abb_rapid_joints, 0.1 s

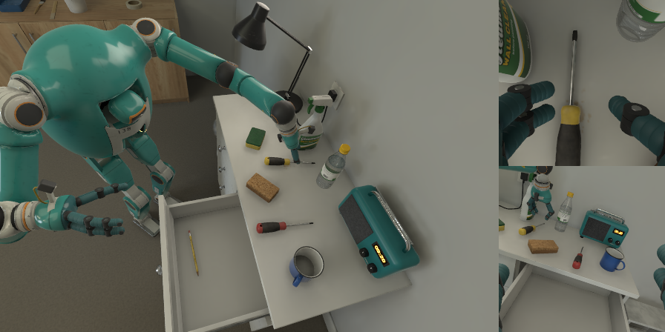R joints 25 38 39 126 93 -74 44, 459 -293 1100, 69 71 -14, 70 -60 39, 126, tips 0 -75 146, 12 74 147, -12 74 147. L joints 91 32 -42 48 -141 92 -32, 722 236 929, 32 28 -91, 54 -84 -6, 47, tips 0 33 145, 12 -32 146, -12 -32 146. Torso joints 442. Camera 805 -384 1625, -23 54 -81, 86 50 9
T_ROB_R: MoveAbsJ [25.1,38.3,39.2,126.3,93.2,-74.5,44.1], vmax, fine, tool0;
T_ROB_R: g_MoveTo 126.1;
T_ROB_R: Set_thumb [0.0,-74.9,145.6];
T_ROB_R: Set_index [11.5,73.6,146.7];
T_ROB_R: Set_middle [-11.5,73.6,146.7];
T_ROB_L: MoveAbsJ [91.2,32.0,-41.5,48.4,-141.0,92.3,-32.2], vmax, fine, tool0;
T_ROB_L: g_MoveTo 47.3;
T_ROB_L: Set_thumb [0.0,32.6,145.3];
T_ROB_L: Set_index [11.5,-31.8,146.3];
T_ROB_L: Set_middle [-11.5,-31.8,146.3];
Set_torso [441.7];

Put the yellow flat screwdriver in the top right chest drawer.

T_ROB_R: MoveAbsJ [25.2,38.4,39.3,126.3,93.3,-74.5,44.2], vmax, fine, tool0;
T_ROB_L: MoveAbsJ [86.3,36.5,-43.2,63.8,-136.8,97.6,-24.2], vmax, fine, tool0;
T_ROB_L: g_MoveTo 47.6;
T_ROB_L: Set_thumb [0.0,33.6,145.3];
T_ROB_L: Set_index [11.5,-31.7,146.1];
T_ROB_L: Set_middle [-11.5,-31.7,146.1];
